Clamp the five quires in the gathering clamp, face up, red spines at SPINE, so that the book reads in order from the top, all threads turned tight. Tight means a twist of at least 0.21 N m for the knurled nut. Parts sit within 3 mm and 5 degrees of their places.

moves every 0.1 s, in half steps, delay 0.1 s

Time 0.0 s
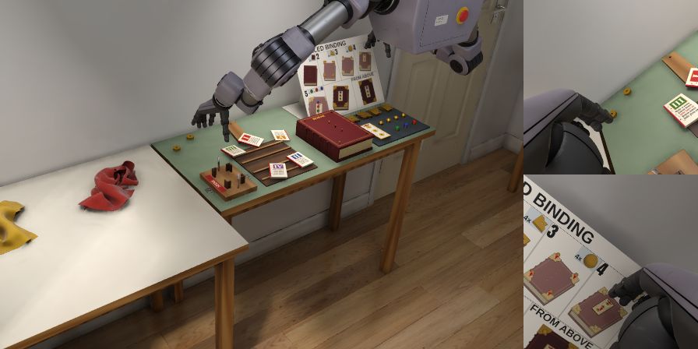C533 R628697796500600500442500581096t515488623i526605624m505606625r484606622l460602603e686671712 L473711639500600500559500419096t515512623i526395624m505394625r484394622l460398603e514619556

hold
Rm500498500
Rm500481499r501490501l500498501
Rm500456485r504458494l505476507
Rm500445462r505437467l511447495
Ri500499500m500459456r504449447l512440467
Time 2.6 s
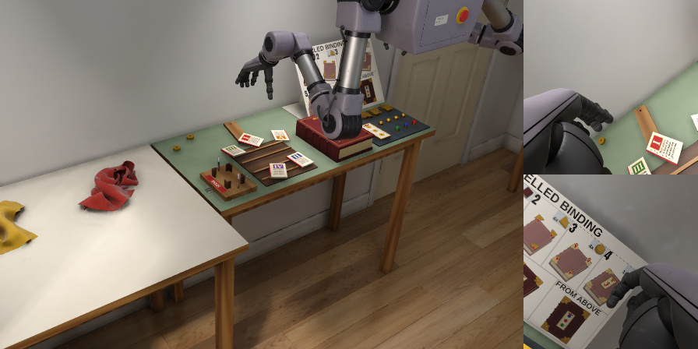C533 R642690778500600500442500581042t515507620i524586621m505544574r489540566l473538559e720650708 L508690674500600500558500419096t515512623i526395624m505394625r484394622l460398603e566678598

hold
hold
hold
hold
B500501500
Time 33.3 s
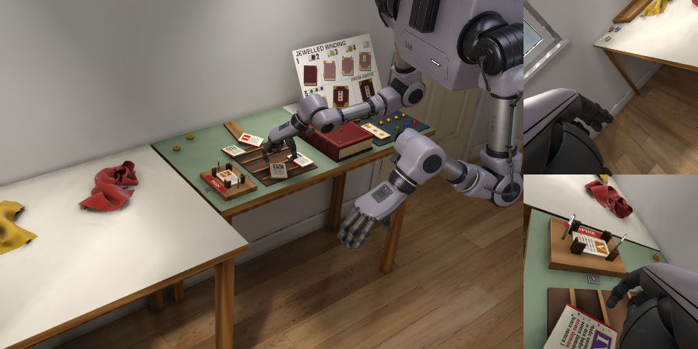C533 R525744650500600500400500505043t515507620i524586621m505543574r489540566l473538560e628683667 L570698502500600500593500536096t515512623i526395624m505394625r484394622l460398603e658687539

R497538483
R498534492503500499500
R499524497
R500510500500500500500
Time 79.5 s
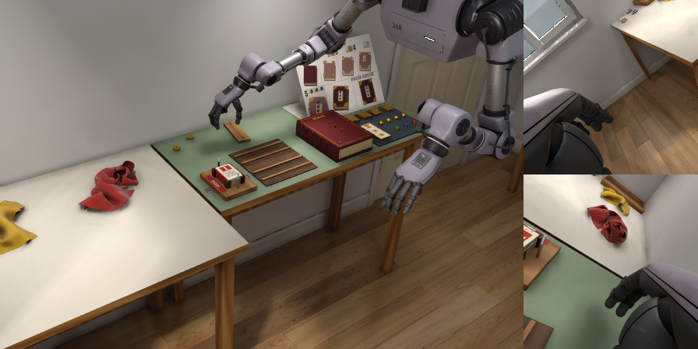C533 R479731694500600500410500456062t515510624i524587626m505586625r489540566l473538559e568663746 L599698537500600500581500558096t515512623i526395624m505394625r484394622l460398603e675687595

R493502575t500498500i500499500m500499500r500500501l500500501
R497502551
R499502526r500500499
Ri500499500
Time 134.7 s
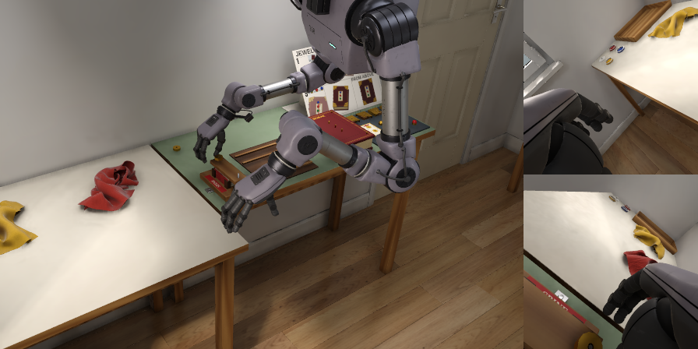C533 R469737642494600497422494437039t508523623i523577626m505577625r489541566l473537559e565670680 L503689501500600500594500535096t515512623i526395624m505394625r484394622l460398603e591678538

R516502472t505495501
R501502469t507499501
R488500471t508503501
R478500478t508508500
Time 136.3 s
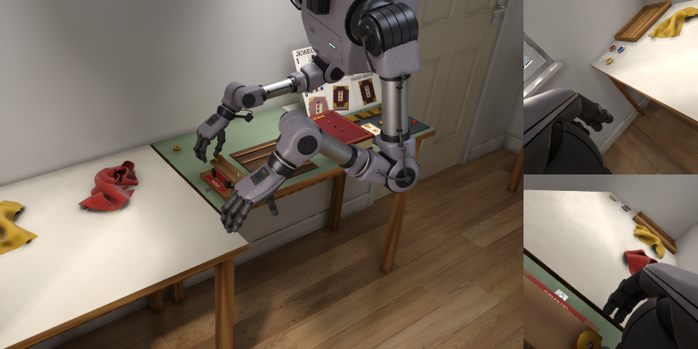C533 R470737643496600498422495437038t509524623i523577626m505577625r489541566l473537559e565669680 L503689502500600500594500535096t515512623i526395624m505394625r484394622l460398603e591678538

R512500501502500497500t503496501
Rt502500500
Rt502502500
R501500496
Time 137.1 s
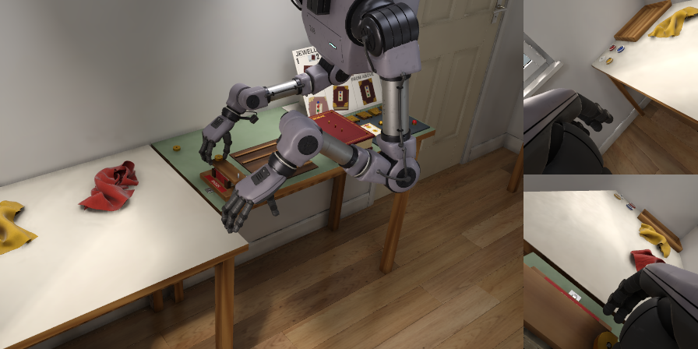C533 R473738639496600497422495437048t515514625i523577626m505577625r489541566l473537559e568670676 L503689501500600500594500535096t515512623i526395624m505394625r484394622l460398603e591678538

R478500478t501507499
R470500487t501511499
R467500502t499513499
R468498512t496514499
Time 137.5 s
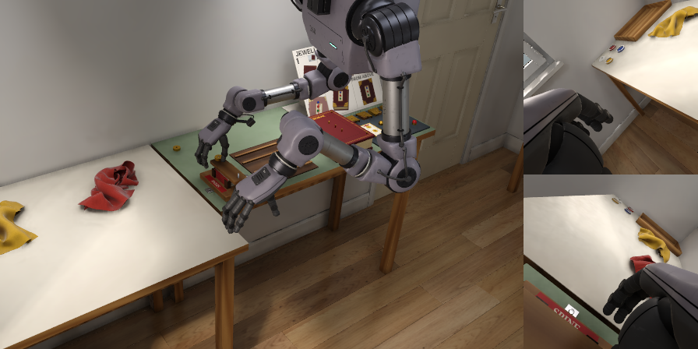C533 R469738634496600496422494438052t520510625i523577626m505577625r489541566l473537559e564673671 L503689501500600500594500535096t515512623i526395624m505394625r484394622l460398603e591678538

R472498524t494512499
R481498533t492506499
R501502532t493500500
R515502524t497495501
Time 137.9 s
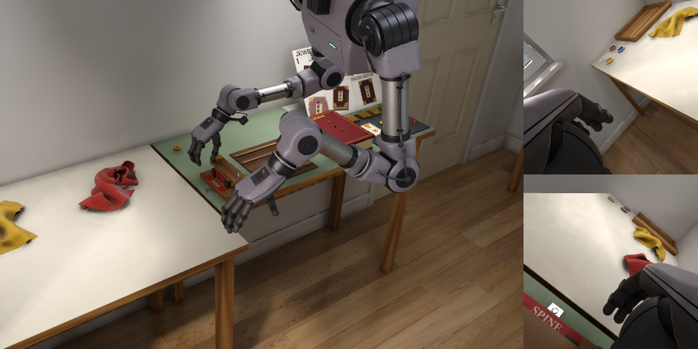C533 R464737638495600496422493438038t516524623i523577626m505577625r489541566l473537559e561673675 L503689501500600500594500535096t515512623i526395624m505394625r484394622l460398603e591678538

R521502519t499492501
R526502512t501491501
R529502500t502491501
R529502488t503491501
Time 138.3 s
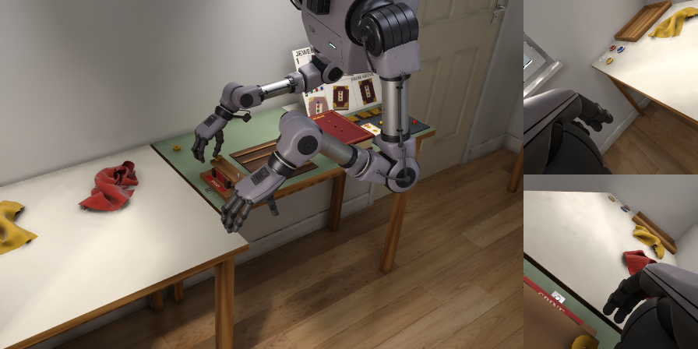C533 R467737642495600496422493437040t512522624i523577626m505577625r489541566l473537559e563670681 L503689501500600500594500535096t515512623i526395624m505394625r484394622l460398603e591678538

R523502477t505494500
R514500471
R501500469t505502500
R489500473t503504500
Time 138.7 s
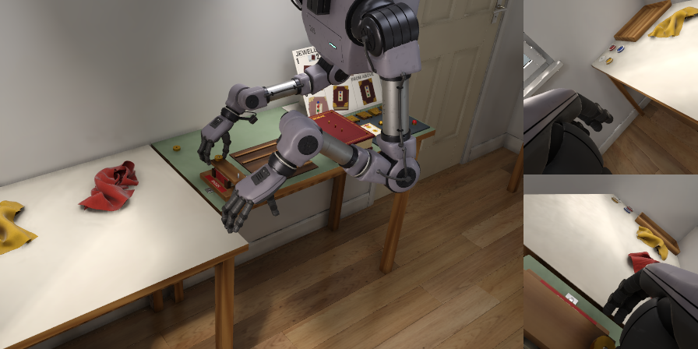C533 R472738638495600496422494437051t515510624i523577626m505577625r489541566l473537559e568670674 L503689501500600500594500535096t515512623i526395624m505394625r484394622l460398603e591678538

R479500481t502507500
R471500486t501509500
R468498498t499511500
R468498512t497513500
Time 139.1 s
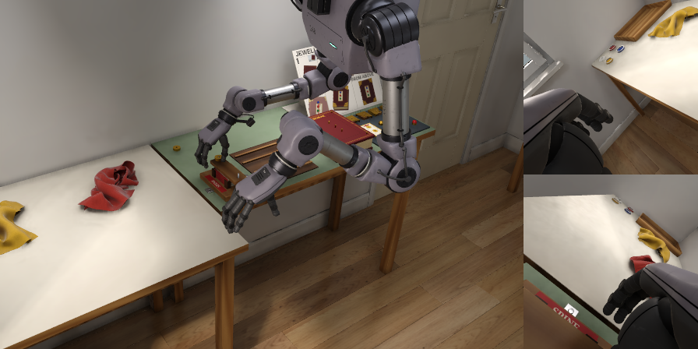C533 R469738634496600496422494438053t521509624i523577626m505577625r489541566l473537559e564673671 L503689501500600500594500535096t515512623i526395624m505394625r484394622l460398603e591678538

R474498524t496512500
R483500532t493506500
R501502532t492500500
R513504528t492496500
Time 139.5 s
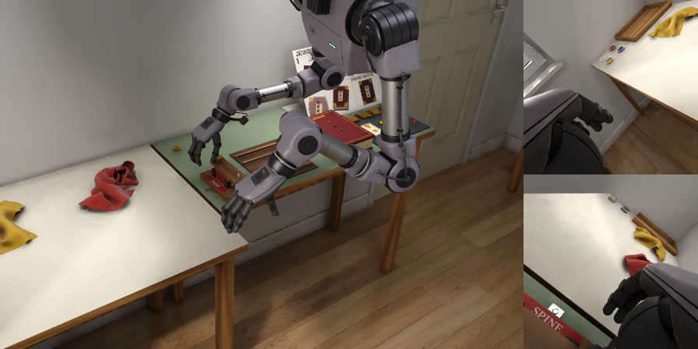C533 R464737639495600496422493438036t518526624i523577626m505577625r489541566l473537559e561672677 L503689501500600500594500535096t515512623i526395624m505394625r484394622l460398603e591678538

R521502519t494493500
R528502512t497491500
R531502501t500489501
R528502490t502490501
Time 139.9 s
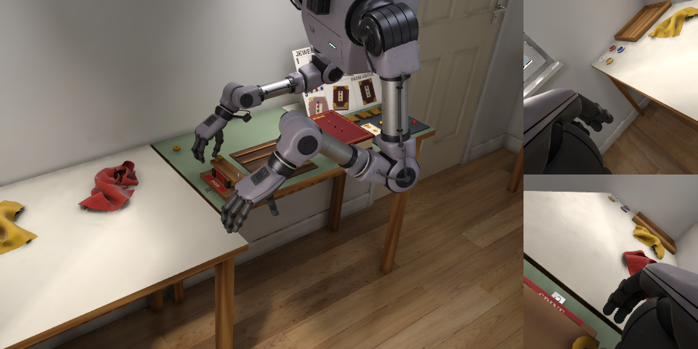C533 R468737642495600496422493437039t510523623i523577626m505577625r489541566l473537559e565670680 L503689501500600500594500535096t515512623i526395624m505394625r484394622l460398603e591678538

R522502478t504492501
R514502471t506496501
R501500469t508500501
R490500472t507504500
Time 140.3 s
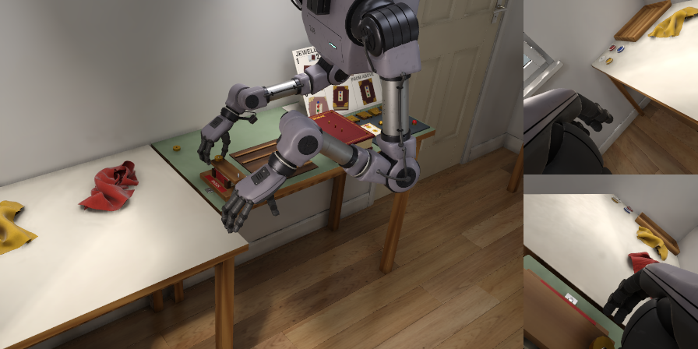C533 R472738638495600496422494437053t511509624i523577626m505577625r489541566l473537559e568670674 L503690501500600500594500535096t515512623i526395624m505394625r484394622l460398603e591678538

R478500478t506508500
R471500486t504511500
R461498493t501514500
R459498497t498516499
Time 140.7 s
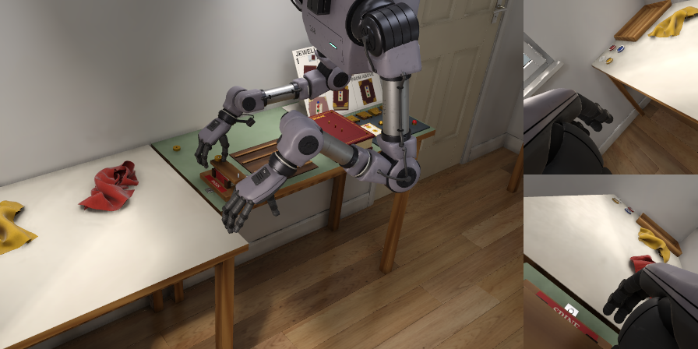C533 R469738635496600496422494438054t521507625i523577626m505577625r489540566l473537559e564673671 L503689501500600500594500535096t515512623i526395624m505394625r484394622l460398603e591678538

R492498490t494515499
R533500486t493508499
R560502507t497498500
R550500536500500500500t498495500
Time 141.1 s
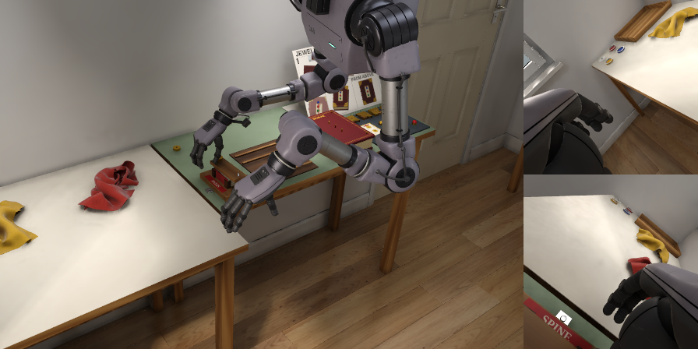C533 R470738632495600496422494438039t516523624i523577626m505577625r489541566l473537559e568672669 L503689501500600500594500535096t515512623i526395624m505394625r484394622l460398603e591678538

R523500556506500494500
R500502550508500491500t500497500
R491502528506500492500
hold
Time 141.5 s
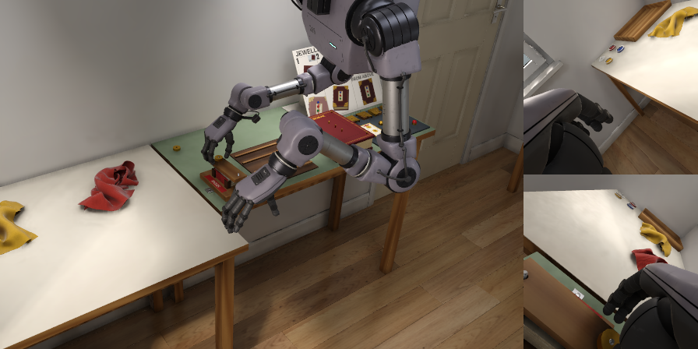C533 R474738643499600500422499437044t515518624i523577626m505577625r489541566l473537559e568669679 L503689501500600500594500535096t515512623i526395624m505394625r484394622l460398603e591678538

hold
hold
R479498498496500507500
R462498496492500512500
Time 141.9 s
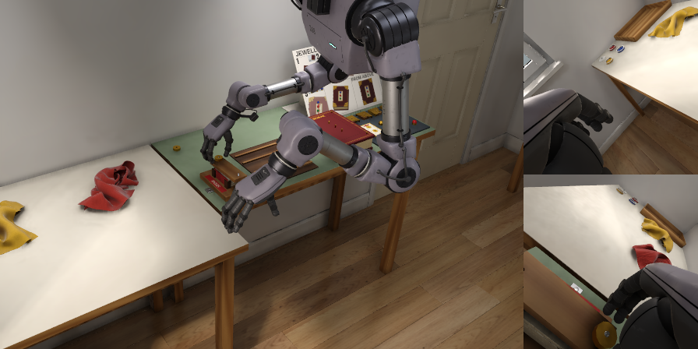C533 R474738643500600500422500437045t515517624i523577626m505577625r489541566l473537559e567669679 L503689501500600500594500535096t515512623i526395624m505394625r484394622l460398603e591678538

R460498495493500510500
R468498491
R475498481t500505500
R482498473t501507500
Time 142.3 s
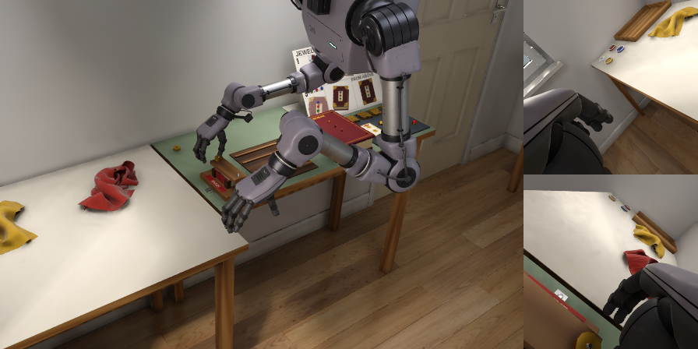C533 R466738642494600496422493437051t514511624i523577626m505577625r489541566l473537559e562671679 L503690502500600500594500535096t515512623i526395624m505394625r484394622l460398603e591678538

R494500469t502509500
R507500468t505509500
R519502472t507507500
R528504480t507502501
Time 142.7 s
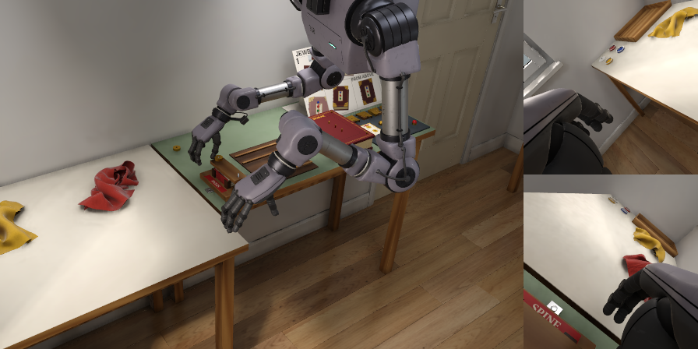C533 R465737636494600496423493437041t512521624i523577626m505577625r489541566l473537559e563673672 L503689501500600500594500535096t515512623i526395624m505394625r484394622l460398603e591678538

R531504494t505498501
R530502506t503496501
R525502517t501494501
R518502524t499492501
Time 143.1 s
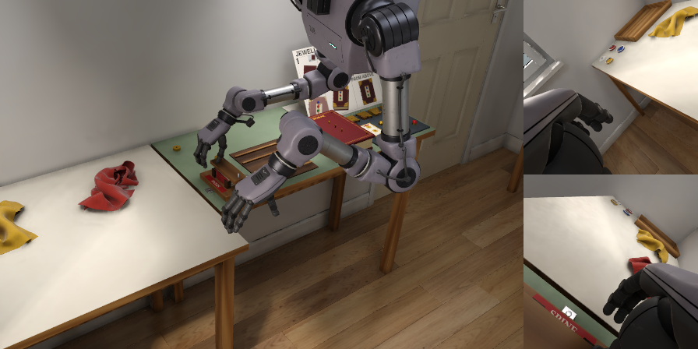C533 R471737635494600496422493438038t519524624i523577626m505577625r489541566l473537559e568671672 L503689501500600500594500535096t515512623i526395624m505394625r484394622l460398603e591678538

R506500528t497493500
R494500530t495492500
R484500528t494493500
R474500521t493496500
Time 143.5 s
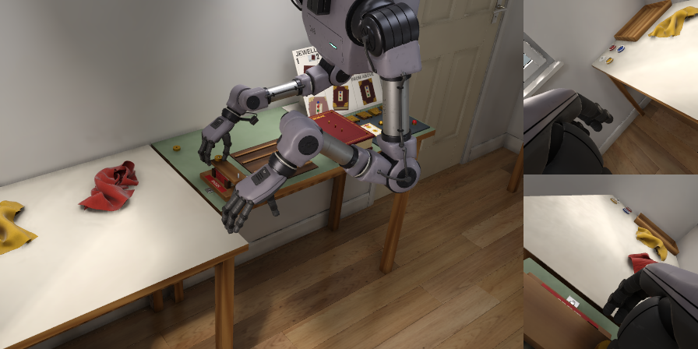C533 R472738639495600496422493438045t521517625i523577626m505577625r489541566l473537559e568669677 L503689501500600500594500535096t515512623i526395624m505394625r484394622l460398603e591678538

R469500506t493500500
R472500496t494504499
R475498483t496506499
R482498476t499507500
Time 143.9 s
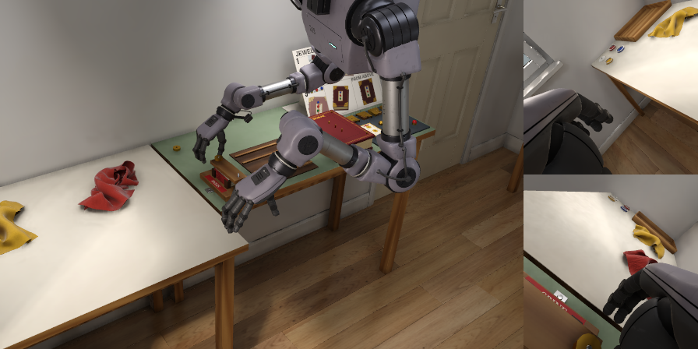C533 R467738642494600496422493438052t513510625i523577626m505577625r489541566l473537559e563670680 L503690501500600500594500535096t515512623i526395624m505394625r484394622l460398603e591678538

R485498466t502509500
R487500465t505509500
R489500498t507508500
R497500541t505503500
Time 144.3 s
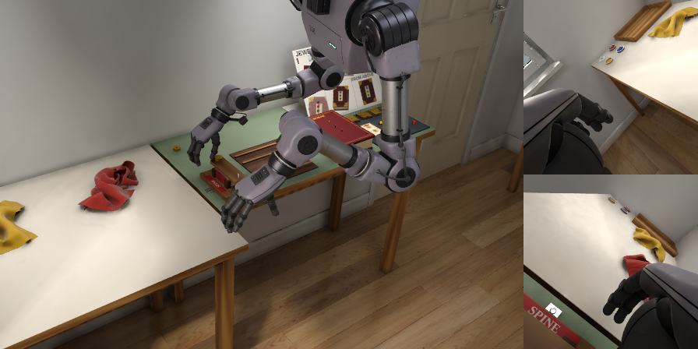C533 R463737635494600496422493438044t512518624i523577626m505577625r489541566l473537559e560673674 L503689501500600500594500535096t515512623i526395624m505394625r484394622l460398603e591678538

R520500559t502499500
R549500542501500498500t500497500
R559504508504500493500
R547502488507500490500
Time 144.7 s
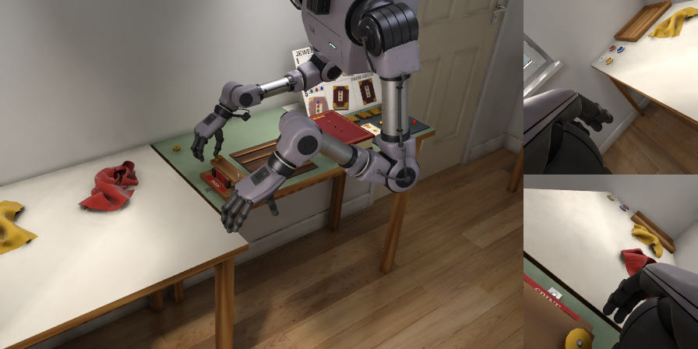C533 R468737645495600496422494437043t515519624i523577626m505577625r489541566l473537559e563669684 L503689501500600500594500535096t515512623i526395624m505394625r484394622l460398603e591678538

R526502483506500492500
hold
hold
hold
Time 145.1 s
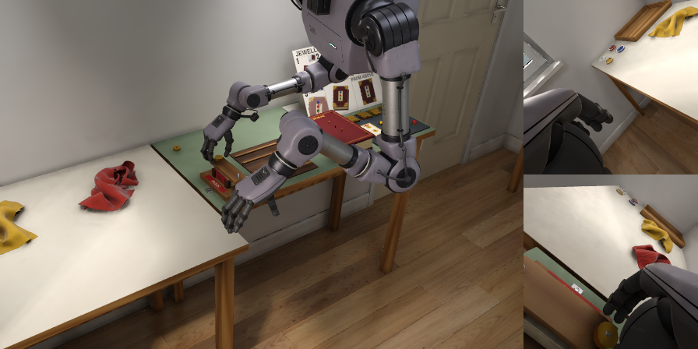C533 R475738643500600500422500437045t515517624i523577626m505577625r489541566l473537559e568669679 L503689501500600500594500535096t515512623i526395624m505394625r484394622l460398603e591678538

R500482500
R495464504500502500500
R474462528500506500500
R449472555500510500500
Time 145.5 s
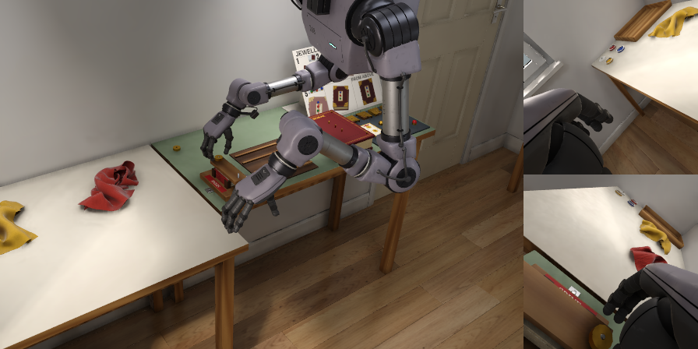C533 R474734643500600500422500438045t515517624i523577626m505577625r489541566l473537559e568668681 L503689501500600500594500535096t515512623i526395624m505394625r484394622l460398603e591678538

R431492574500514500500
R426514578500516500500
R425526580500518500500
R425526580500518500500
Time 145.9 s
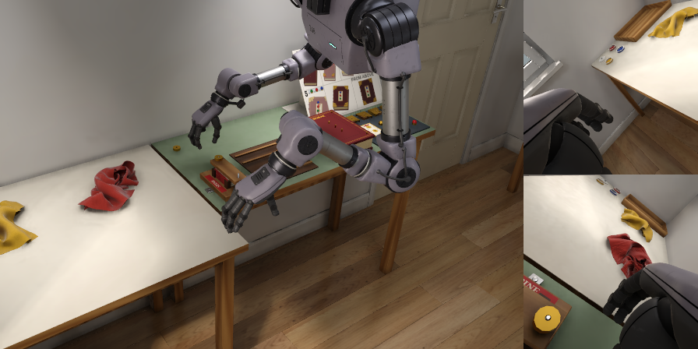C533 R459733659500600500416500447045t515517624i523577626m505577625r489541566l473537559e551663699 L503689501500600500594500535096t515512623i526395624m505394625r484394622l460398603e591678538

R425528580500518500500
R427526576502516501500
R430526576502516501500
R434524569502514501500
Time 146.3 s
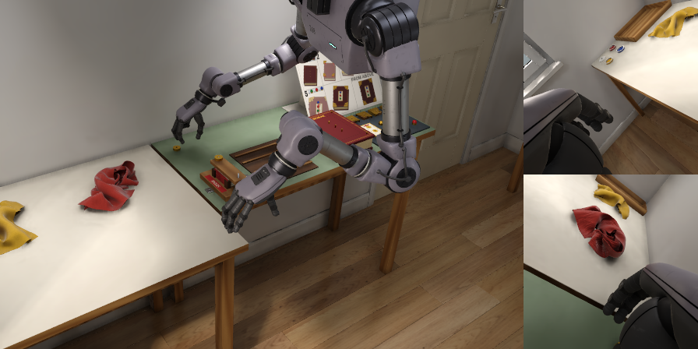C533 R445738673501600499410500456045t515517624i523577626m505577625r489541566l473537559e541662703 L503689501500600500594500535096t515512623i526395624m505394625r484394622l460398603e591678538

R450520553502512501500
R464514536502508501500
R483508518
hold
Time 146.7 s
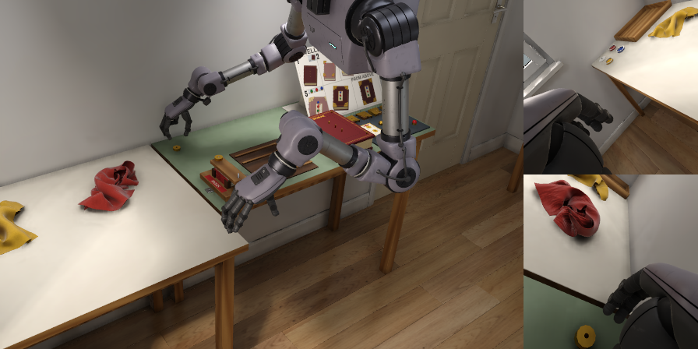C533 R433742686500600500406500465045t515517624i523577626m505577625r489541566l473537559e530662702 L503689501500600500594500535096t515512623i526395624m505394625r484394622l460398603e591678538

hold
hold
R501514488500502500500
R503530478
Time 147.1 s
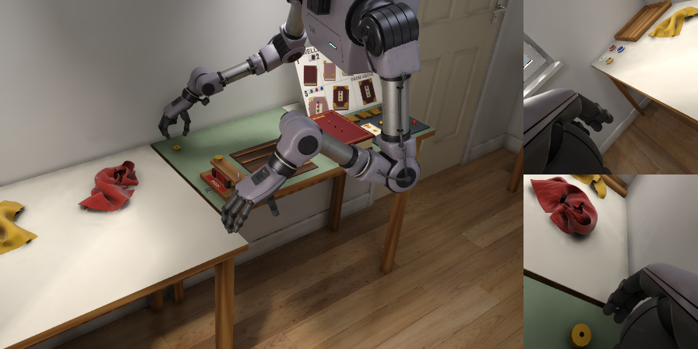C533 R433743686500600500406500465045t515517624i523577626m505577625r489541566l473537559e530663701 L503689501500600500594500535096t515512623i526395624m505394625r484394622l460398603e591678538

R502542475
R501546484
R499536494
R500524500
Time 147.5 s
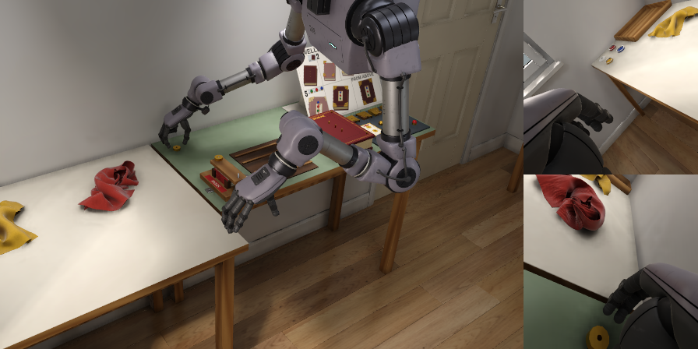C533 R434750682500600500406500465045t515517624i523577626m505577625r489541566l473537559e529668695 L503689501500600500594500535096t515512623i526395624m505394625r484394622l460398603e591678538

R502512501
hold
R500500500
hold
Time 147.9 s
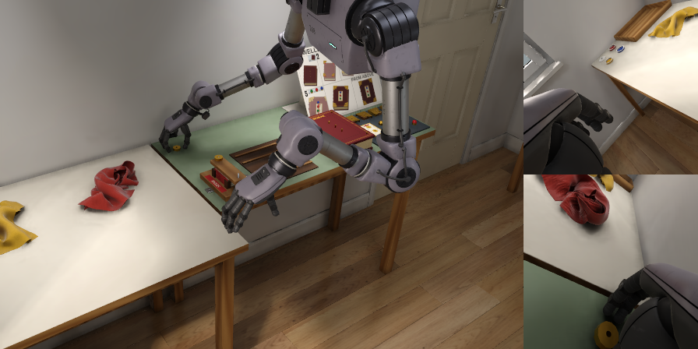C533 R434754682500600500406500465044t515517624i523577626m505577625r489541566l473537559e528669693 L503689501500600500594500535096t515512623i526395624m505394625r484394622l460398603e591678538

Rt500501500i500498500m500499500
Rt500505500i499495500m500495500
R500502500i499494500
Ri499494500m500495500
Rt500503500i499494499m500495500
R502502501t500503500i499494499m500495500
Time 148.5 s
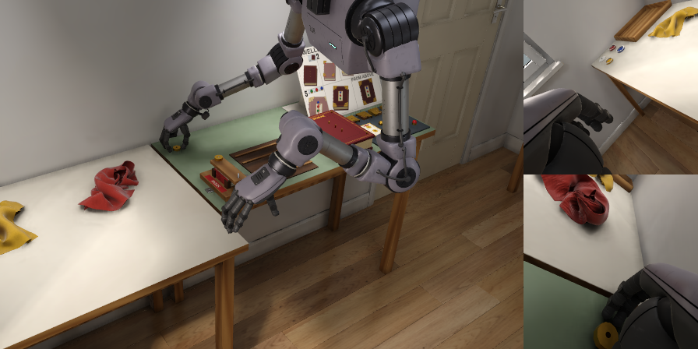C533 R433754682500600500406500465034t515522624i523571626m505571625r489541566l473537559e528669692 L503689501500600500594500535096t515512623i526395624m505394625r484394622l460398603e591678538

Rt500503500i499494500m500495500
Rt500503500m500495500
Rt500504500i500496500m500495500
Rt500504500i499495500m500495500
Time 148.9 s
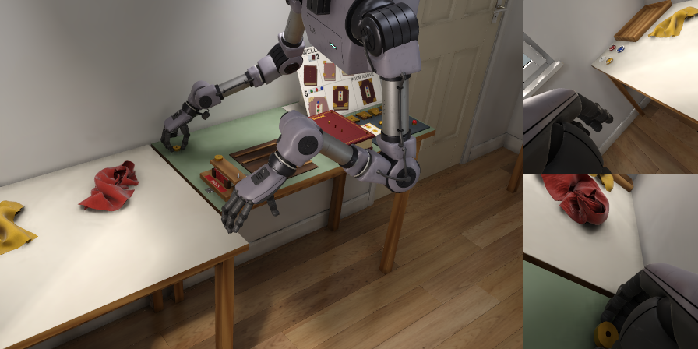C533 R433754682500600500406500465025t515525624i522565626m505565625r489541566l473537559e528669693 L503689501500600500594500535096t515512623i526395624m505394625r484394622l460398603e591678538

R502500501t500501500i499494500m500495500
R504488498500498500500t500504499i500498499m500499499
R506474494500492500500t501513497i500495498m500496498r500500498l500501498
R511460483500474500500t502522494i499493497m500493496r500500497l500500497
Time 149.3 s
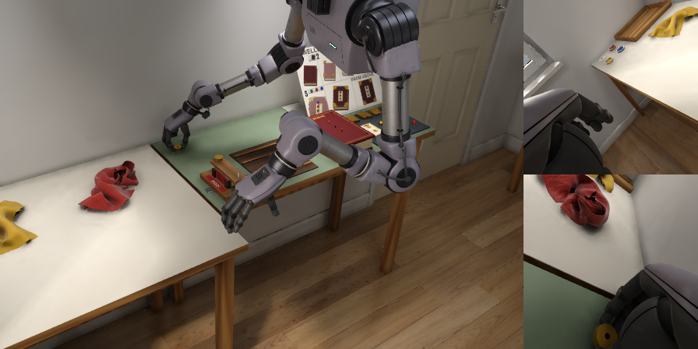C533 R434751681500600500407500463021t515526624i522563625m505562625r489541565l473537559e529668695 L503689501500600500594500535096t515512623i526395624m505394625r484394622l460398603e591678538

R519452475500454500500t502521493i499490496m500491496
R527452467500440500500t502521494i499488496m500490496r500500497l500500498
R532454463500432500500r500500497l500500498
R533456462498430499500l500500498
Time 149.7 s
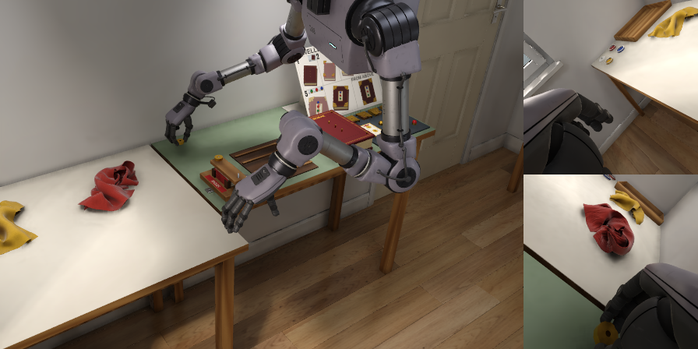C533 R440742675499600501428500430019t515528624i522563625m505561625r489541561l473538556e529661704 L503689501500600500594500535096t515512623i526395624m505394625r484394622l460398603e591678538

R533456462498428499500r500500497l500500498
R530458462498430499500
R530458462498430499500r500501497l500501498
R531458461498430499500
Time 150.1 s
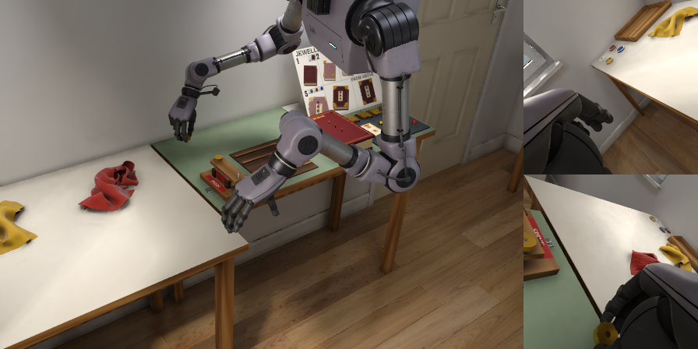C533 R446734668499600501465500406019t515528624i522563625m505561625r488541559l473538554e526657708 L503689501500600500594500535096t515512623i526395624m505394625r484394622l460398603e591678538

R530458462498430499500
R530460462499432497500r500501499l500501499
R527462463499438497500
R522470471498450499500
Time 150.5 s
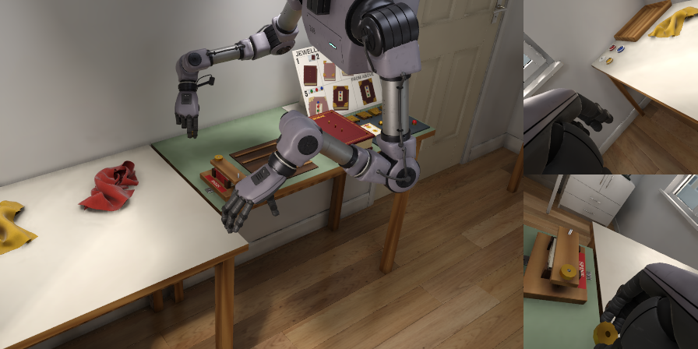C533 R453724659500600500519500402019t515528624i522563625m505561625r488542556l473539552e520659705 L503689501500600500594500535096t515512623i526395624m505394625r484394622l460398603e591678538

R515480481500466500500r500501499l500501499
R508490488500482500500
hold
R500500500
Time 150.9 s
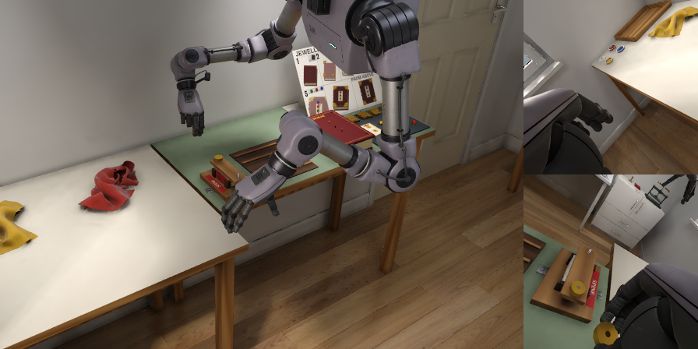C533 R455722657499600500535500406019t515528624i522563625m505561625r488543556l472540551e519660703 L503689501500600500594500535096t515512623i526395624m505394625r484394622l460398603e591678538

R502500501499500497500
hold
R500500500500500500500
B499501500
B497507500
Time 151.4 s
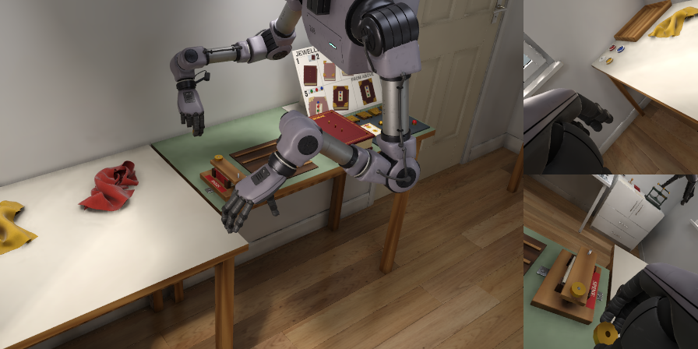C533 R455722657500600500535500406019t515528624i522563625m505561625r488543556l472540551e519660703 L503689501500600500594500535096t515512623i526395624m505394625r484394622l460398603e591678538

R500500500 B492518500
B486531500
B481543499
B478552499
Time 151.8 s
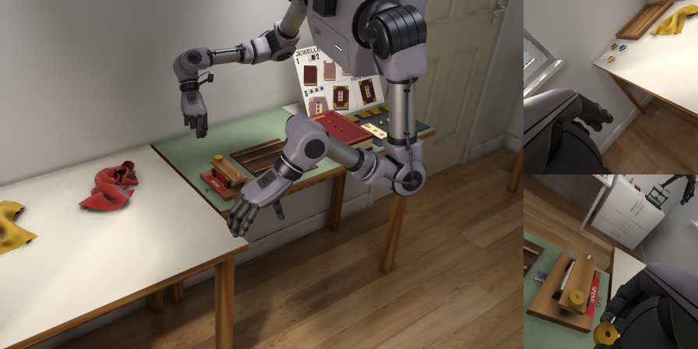C533 R460722652500600500535500406019t515528624i522563625m505561625r488543556l472540551e524660697 L508689496500600500594500535096t515512623i526395624m505394625r484394622l460398603e596678533

B476556499
B475558499
B476556499
B479550500
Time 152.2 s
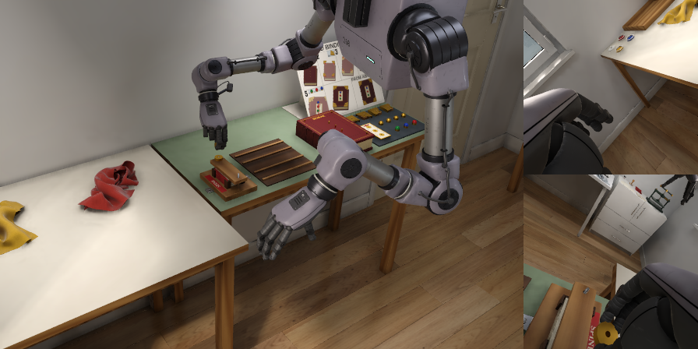C533 R478722634500600500534500406019t515528624i522563625m505561625r488543556l472540551e542660680 L525689478500600500594500535096t515512623i526395624m505394625r484394622l460398603e614678515

B483540500
B487530500
B493517500
hold
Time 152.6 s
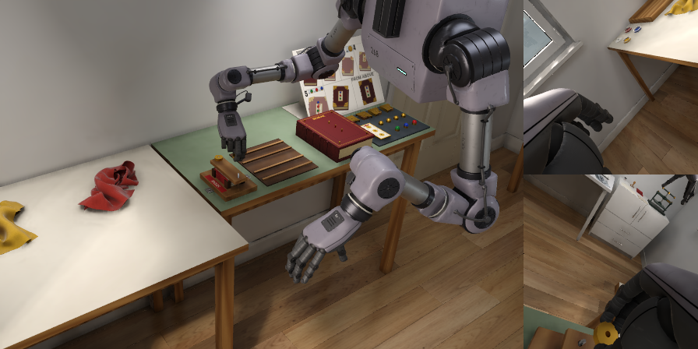C533 R492722619500600500534500406019t515528624i522563625m505561625r488543556l472540551e555660665 L539689464500600500594500535096t515512623i526395624m505394625r484394622l460398603e627678500

hold
hold
hold
hold
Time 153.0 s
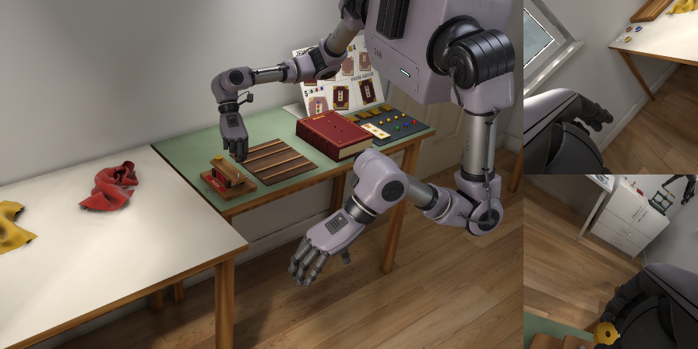C533 R492722619500600500534500406019t515528624i522563625m505561625r488543556l472540551e556660664 L540689463500600500594500535096t515512623i526395624m505394625r484394622l460398603e628678499

hold
R500510500
R500522500
R501536498
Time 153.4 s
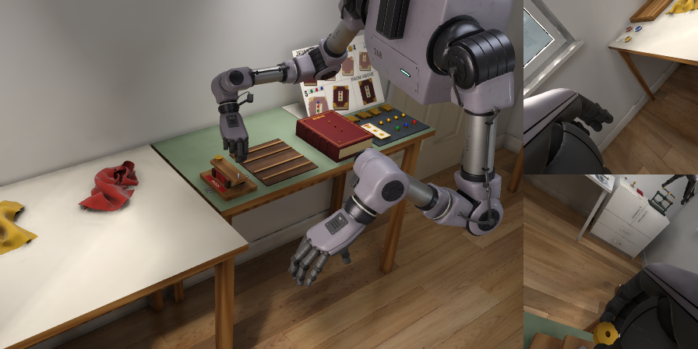C533 R492723619500600500534500406019t515528624i522563625m505561625r488543556l472540551e556662662 L540689463500600500594500535096t515512623i526395624m505394625r484394622l460398603e628678499

R500542500500498500500
R500538500
R497528501
R499514502
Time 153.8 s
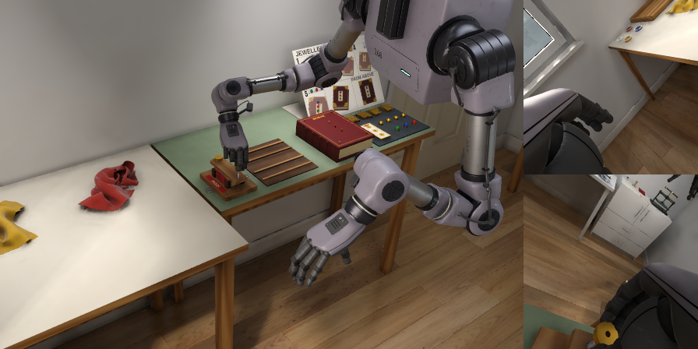C533 R492731618500600499535499406019t515528624i522563625m505561625r488543556l472540551e556665658 L540689463500600500594500535096t515512623i526395624m505394625r484394622l460398603e628678499

hold
hold
R500500500
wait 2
R499500502
hold
